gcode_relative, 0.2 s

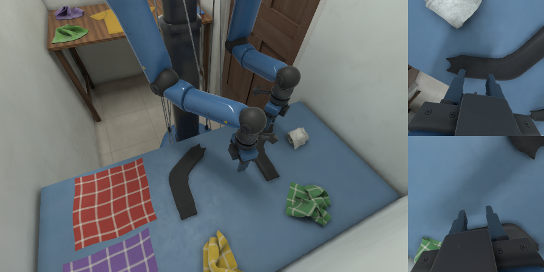R 452 29 823, 0 0 -100, -100 4 0, 39. L 325 231 823, 0 0 -100, 48 -88 0, 44. Base. Camera 736 -228 1444, -56 23 -79, 36 93 2

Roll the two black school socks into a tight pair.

T1 G91 G1 X3.5 Y11.2 Z0.2
T2 G91 G1 X-4.5 Y2.8 Z-0.9
